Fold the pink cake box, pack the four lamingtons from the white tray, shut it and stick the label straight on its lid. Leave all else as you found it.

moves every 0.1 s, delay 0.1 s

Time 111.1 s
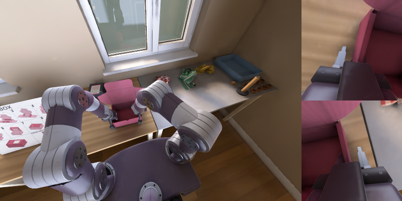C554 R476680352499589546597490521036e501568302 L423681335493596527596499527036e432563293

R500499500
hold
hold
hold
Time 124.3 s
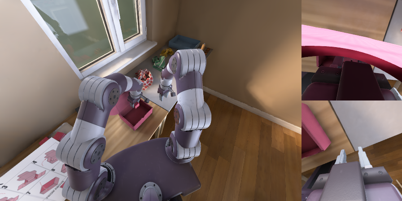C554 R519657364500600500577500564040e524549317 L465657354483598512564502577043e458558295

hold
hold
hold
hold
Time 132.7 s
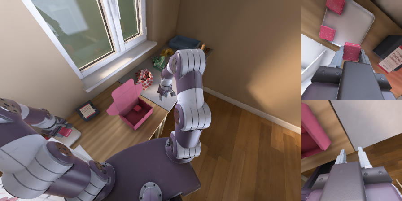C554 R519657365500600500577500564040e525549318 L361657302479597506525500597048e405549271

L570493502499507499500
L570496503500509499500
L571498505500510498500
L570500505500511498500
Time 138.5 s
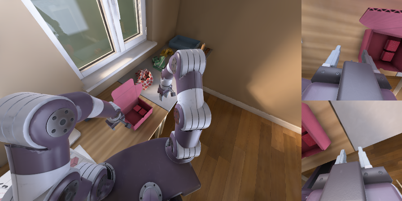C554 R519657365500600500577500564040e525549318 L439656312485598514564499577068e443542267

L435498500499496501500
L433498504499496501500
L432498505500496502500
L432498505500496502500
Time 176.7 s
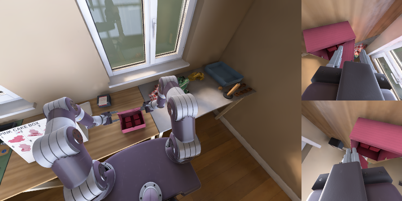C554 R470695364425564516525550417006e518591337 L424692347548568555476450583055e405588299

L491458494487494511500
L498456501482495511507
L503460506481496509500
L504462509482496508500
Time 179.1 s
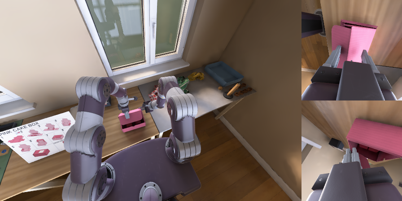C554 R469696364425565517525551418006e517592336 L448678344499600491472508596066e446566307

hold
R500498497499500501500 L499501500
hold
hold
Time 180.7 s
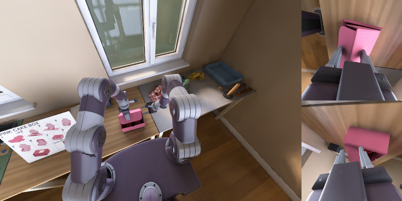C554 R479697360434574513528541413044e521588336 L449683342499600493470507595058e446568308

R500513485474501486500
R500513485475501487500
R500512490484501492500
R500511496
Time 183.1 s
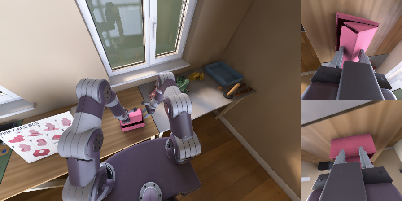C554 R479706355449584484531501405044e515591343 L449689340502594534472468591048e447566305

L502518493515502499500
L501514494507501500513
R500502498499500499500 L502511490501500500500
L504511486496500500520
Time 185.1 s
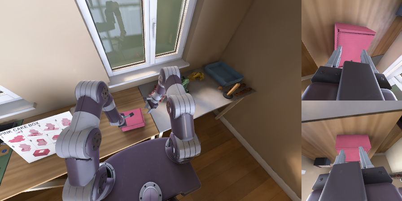C554 R487694361456588481549506413042e518581342 L439691338497590543473458587061e442570307

R515496525510469494500 L443487533520499508500
R516496525511469493493 L445491531520499508492
R516496525512469493500 L445498530520499508500
R515496526512468494493 L446505530520499508493
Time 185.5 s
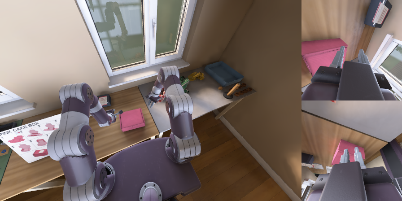C554 R494693371473594479582511444019e518582343 L416687352488574566478433571045e426574306

R515496527512468494500 L446510530520499508500
R515496527512468493496 L446513529520499508492
R516496527511469493500 L447513528519499508500
R515495527511470493493 L451511525518499508500
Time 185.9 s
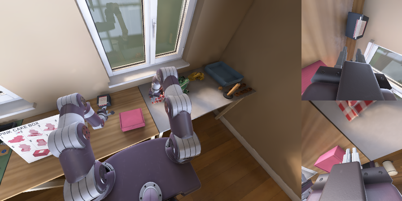C554 R500691383489599487599510491007e517584344 L392692365480551584486414549030e410592308

R515495528511471494500 L469506514512499505500
R514496526510473495500 L489500503
R510497515507483496500
R505498505
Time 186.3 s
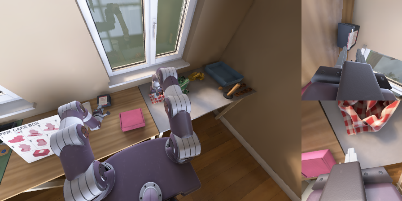C554 R506690395499600499595501531000e517585345 L382695371477538590491407537030e402606306

hold
R500499500500500500500 L500500500
hold
hold
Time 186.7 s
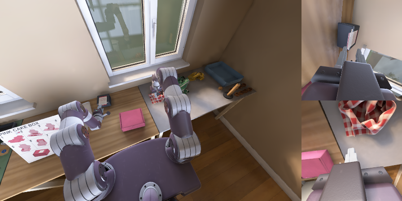C554 R506690396500600500594500533000e517585345 L382695371477538590491407537030e402606307

L499507505508500502500
L497515511515500504500
R500499499 L496518514517500505500
L496515515516500504500
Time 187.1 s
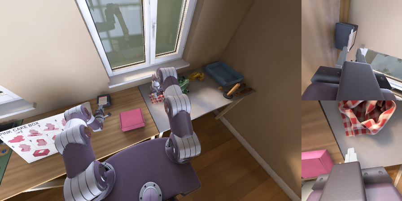C554 R506690396500600500594500533000e516585345 L380699375476524594494403524030e402615307

L496511517513500503500
L496507518509499503500
L496503515505499502500
L497500509
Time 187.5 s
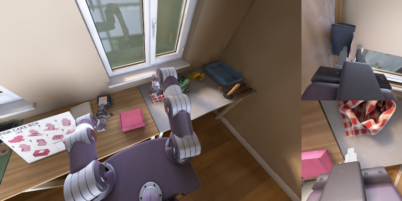C554 R506690395500600500594500533000e517585345 L379704383475507597499400507030e405634305

L499498504
hold
hold
L500499499500500500470
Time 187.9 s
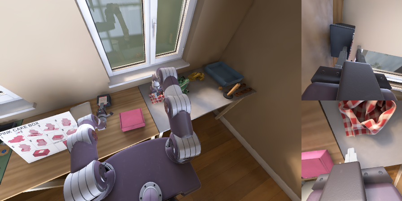C554 R506690395500600500594500533000e517585345 L378704385475506597499400506030e405637305

hold
hold
hold
hold
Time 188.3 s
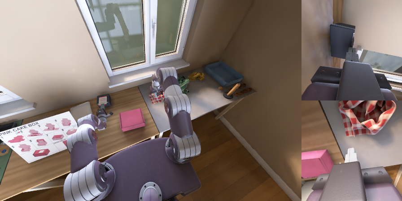C554 R506690395500600500594500533000e517585345 L378704385475506597499400506000e405637305

hold
L501494498498500499500
L501490497496500499500
L501489496496500499500
L502485496496500499500
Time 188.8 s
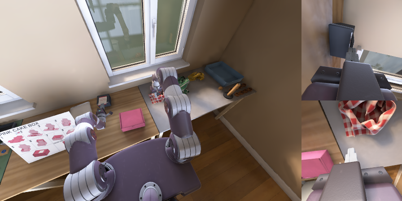C554 R506690395500600500594500533000e517585344 L378702384475511596498401510000e405632306

L510476495496500499500
L520467495497500499500
L533472496498499500500
L546483497498499500500
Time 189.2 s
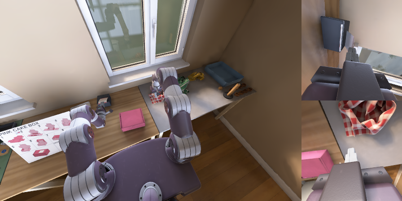C554 R506690395500600500594500533000e517585345 L384691382475516595496401516000e406618309

Re501502501 L554493497e540488517
L559497497500499500500
L560499497
L561499496501499500500
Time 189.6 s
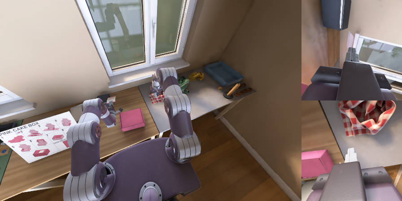C554 R506690395500600500594500533000e516585345 L407689381473518595495402517000e422611315

L561499496500498500500
L560499496
L559499496500499500500
L559499497500499500500
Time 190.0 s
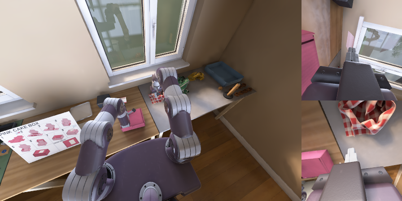C554 R506690395500600500594500533000e516585345 L433689379471518594495402518000e447610317

L560499497500499500500
L559499496500499500500
L558499496500499500500
L558499496500499500500
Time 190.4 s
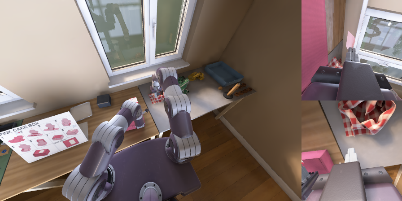C554 R506690395500600500594500533000e516585345 L460689378470518593495402517000e470611311

L559499496500499500500
L555498497500499500500
L533499497
L511499498
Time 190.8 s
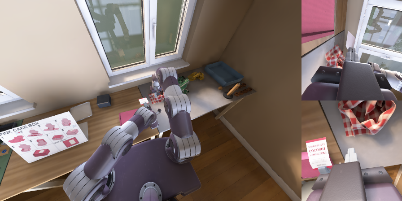C554 R506690396500600500594500533000e516585345 L484688377468518593495402517000e486614303

hold
hold
hold
hold
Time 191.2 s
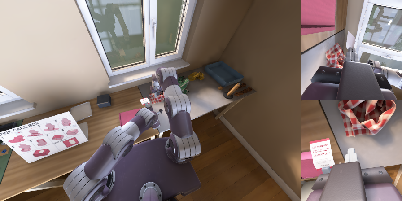C554 R506690395500600500594500533000e516585345 L485689377468518593495402518000e488614302

hold
L499498499
hold
hold
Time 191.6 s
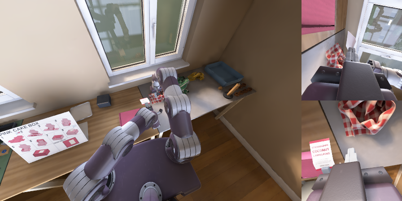C554 R506690396500600500594500533000e516585345 L485688377468518593495402518000e488614302

hold
B498503499
B494512498
B487524496
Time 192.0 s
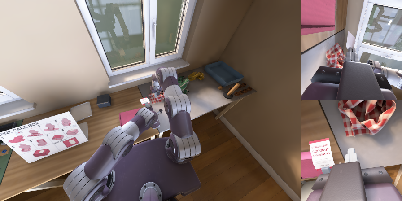C554 R505690395500600500594500533000e515585345 L484689377468518593495402518000e488614302

B481535493
L496497495 B476545491
B472551490
B471553490
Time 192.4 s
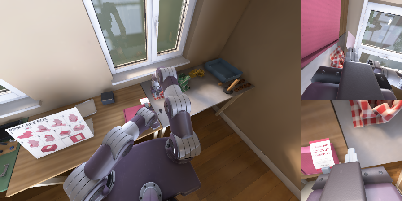C554 R505690395500600500594500533000e517585347 L484688376468518593495402517000e489614304

B472551491
B475547491
B478540492
B484528495
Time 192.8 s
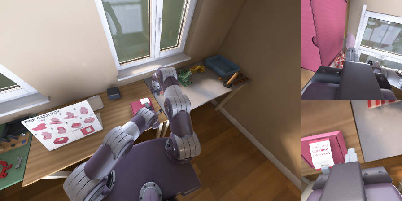C554 R506690396500600500594500533000e518586348 L485688378468518593495402517000e490614305

B491516497
hold
hold
hold
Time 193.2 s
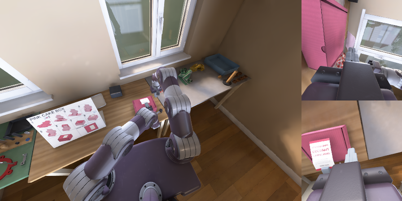C554 R506690396500600500594500533000e516586346 L485688378468518593494402517000e489614303

hold
hold
hold
hold
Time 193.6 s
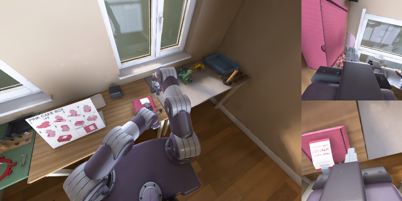C554 R506690396500600500594500533000e516585345 L485688377468518593495402517000e488614302

hold
hold
hold
R485499497503492509500 L501506498498500499500
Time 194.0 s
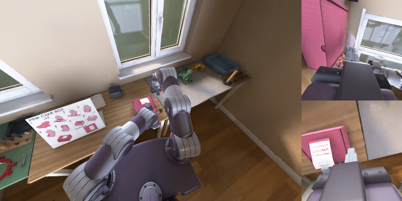C554 R506690395500600500594500533000e516585345 L484688377468518593495402518000e488614302

R471500496506485518500 L504513498496500498500
R466500495507482521500 L504516498496500498500
R466499496508482522500 L503517498497500499500
R465499495508482522500 L501517497498500499500
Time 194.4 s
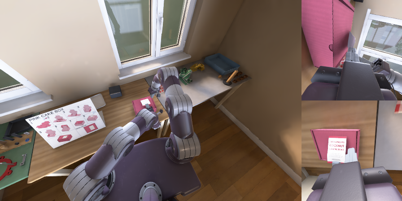C554 R494690394476597505583518553000e517584344 L486694377468523592492403522000e488617302

R466499495508482522500 L501515497498500499500
R469501495507483521500 L500509497
R474507495506485518500
R483521496504491512500
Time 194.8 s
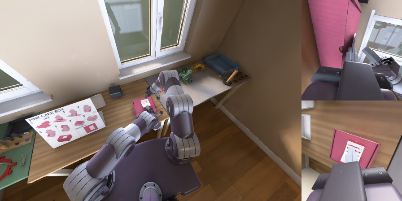C554 R481691393447584504559533573000e519589345 L487700376468526591492403524000e489622301

R492532498502496506500
R497527498
R499516499
R500508499
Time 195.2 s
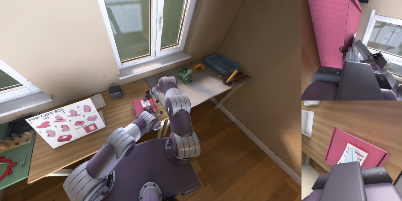C554 R477702392440580503551536578000e519601347 L487700376468526591492403525000e488622301

R500506499
hold
hold
hold
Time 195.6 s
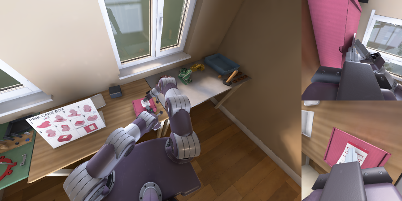C554 R477703393439579503551536578000e520603348 L487700377468526591492403524000e488622302

L500497498500500500512
L500495498
L500495498
L500497498
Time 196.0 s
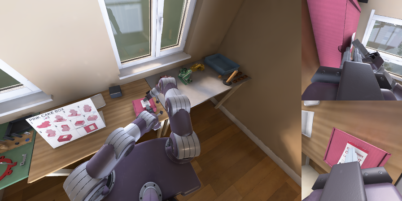C554 R478703393439579503551536578000e520603348 L487699377468526591492403524012e489621302

L502498493
L504498486499500500500
L505497483
R500505498 L503496483499499499500
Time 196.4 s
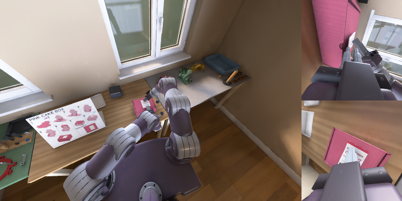C554 R477703393439579503551536578000e520604348 L488698373469527591492404525012e490619301

L489496485
L475497487
L468497488
R500503498 L465496488500500500509
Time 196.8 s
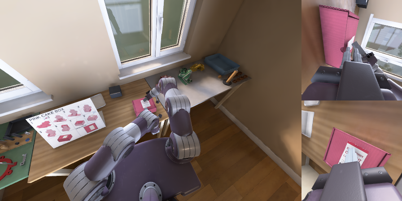C554 R477703393439579503551536578000e520604348 L482697366468528591491404526012e490615300

R500496497 L464494488
R501488494 L461491487500499501513
R505489483 L459489485
R508497473 L459489484501500500509
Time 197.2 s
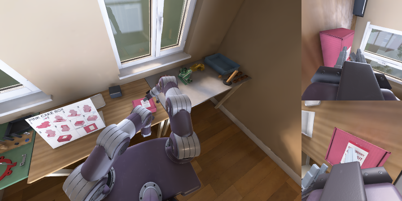C554 R478700390440580503552536578000e520600346 L466694360468528591491404527030e483610302

R506506478 L460489484501500500500
R502511490 L463490486
R501511497 L476495492
R500506500 L490498497
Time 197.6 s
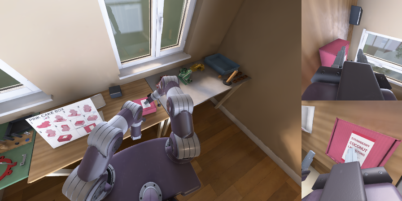C554 R480703384440580503552536578000e521598345 L450690355469528591491404526039e472606307

R500505499
R500503499 L500500500
R500495498
R502488495
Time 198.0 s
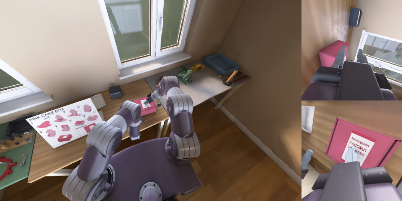C554 R480703384439580503552536578000e521599346 L449690355469528591491404526039e471606308

R506489482
R509497470
R506506476
R502512490
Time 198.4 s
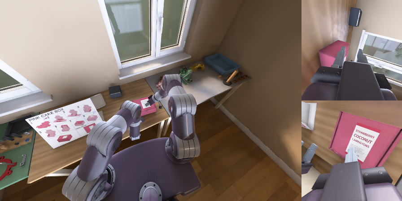C554 R483701376440580503552536578000e522593342 L449690355468527591491404526039e471606307

R500512498
R500507500
hold
R500503500
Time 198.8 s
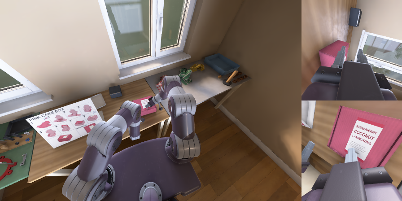C554 R484704376439579503551536578000e523596343 L449690355468527591491404526039e471606308

R500493500
R501482500500501499510
R504474504499503496507
R510474508497507492510 L500498497
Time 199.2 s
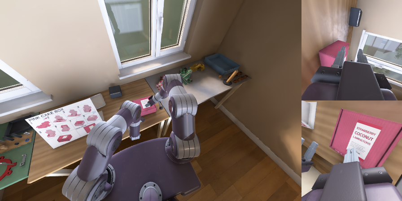C554 R484699375440580503553536577006e523592341 L449690355468528591491404526039e471606307

R515483514495511487500
R519492519494514483509
R522496521494515482500
R522496521494515481509
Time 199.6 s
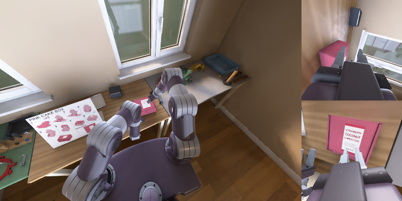C554 R491693383459591506571529564022e522583341 L449690355468528591491404526039e471606308

R523496521494516481500
R523495521494516481509
R523494520495515481500
R522495519495515481500
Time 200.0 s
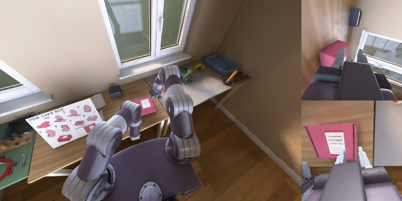C554 R501691392485599503589512544040e519582344 L449690355468528591491404526039e471606307

R514496511497510488500
R505498504
hold
hold
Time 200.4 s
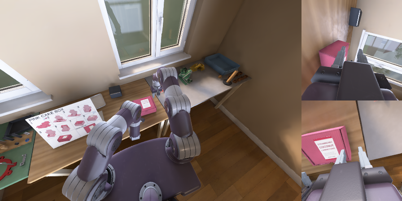C554 R506691396499600500594501533040e517586346 L449690354468528591491404526039e471606307

hold
R500499499500500499500
hold
hold
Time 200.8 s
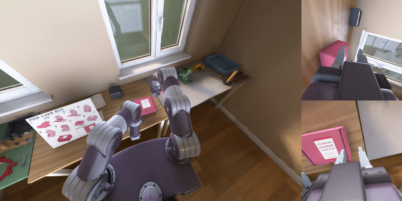C554 R506691396500600500594500533040e516586346 L449690355468528591491404526039e471606307

hold
hold
R499498498
R498498497
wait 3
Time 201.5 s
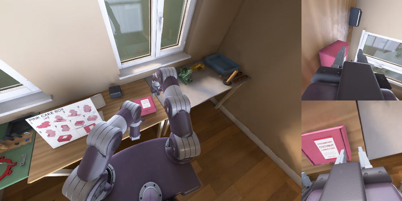C554 R506690396500600500594500533040e516585345 L449690355468528591491404526039e471606307

hold
hold
hold
hold
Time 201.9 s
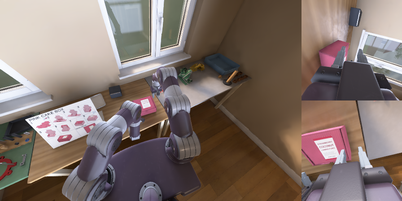C554 R506690396500600500594500533040e516585345 L449690355468528591491404526039e471606307

hold
hold
hold
hold
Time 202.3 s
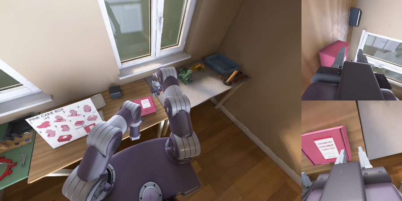C554 R506690396500600500594500533040e516585346 L449690355468528591491404526039e471606307

done
